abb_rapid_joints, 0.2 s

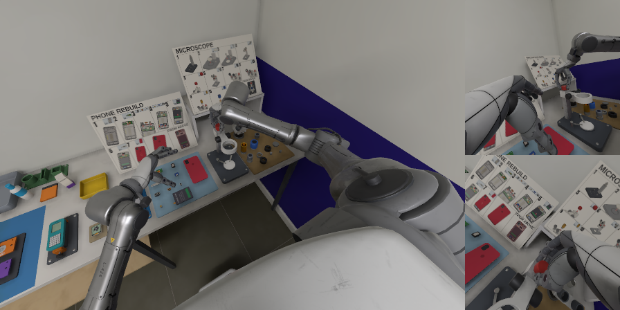R joints 34 45 -33 104 36 -73 38, 694 -282 205, -1 1 -100, 99 14 -1, 23, tips 16 33 134, 26 70 135, 7 74 135, -11 44 62. L joints 10 15 -33 122 25 -47 25, 553 -31 222, 19 -66 -73, -80 33 -50, 104, tips 9 10 133, 25 -112 135, 7 -113 135, -11 -113 131. Torso joints 888. Base. Head -29 50. Camera 124 -39 742, 56 -31 -77, -49 -87 0
T_ROB_R: MoveAbsJ [34.0,45.4,-33.3,104.3,36.2,-73.4,37.6], vmax, fine, tool0;
T_ROB_R: g_MoveTo 22.7;
T_ROB_R: Set_thumb [15.7,32.8,133.7];
T_ROB_R: Set_index [26.3,69.9,134.8];
T_ROB_R: Set_middle [6.8,73.7,135.3];
T_ROB_R: Set_ring [-10.7,44.5,62.0];
T_ROB_L: MoveAbsJ [10.5,14.5,-33.4,122.0,24.6,-46.9,25.0], vmax, fine, tool0;
T_ROB_L: g_MoveTo 103.7;
T_ROB_L: Set_thumb [8.8,9.9,133.1];
T_ROB_L: Set_index [24.9,-112.5,134.8];
T_ROB_L: Set_middle [6.5,-112.5,135.3];
T_ROB_L: Set_ring [-11.4,-113.2,131.3];
Set_torso [887.9];
Set_base [0.0,0.0,0.0];
Set_head [-29.1,50.0];

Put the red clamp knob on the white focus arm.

T_ROB_R: MoveAbsJ [34.9,37.5,-33.9,102.8,18.3,-91.0,63.3], vmax, fine, tool0;
T_ROB_R: g_MoveTo 8.8;
T_ROB_R: Set_thumb [15.7,38.8,132.7];
T_ROB_R: Set_index [25.3,66.9,133.8];
T_ROB_R: Set_middle [5.8,69.7,134.3];
T_ROB_R: Set_ring [-10.6,44.5,63.0];
T_ROB_L: MoveAbsJ [10.4,14.4,-33.5,122.1,24.4,-46.9,25.0], vmax, fine, tool0;
Set_base [0.0,-0.1,0.0];
Set_head [-28.9,50.0];
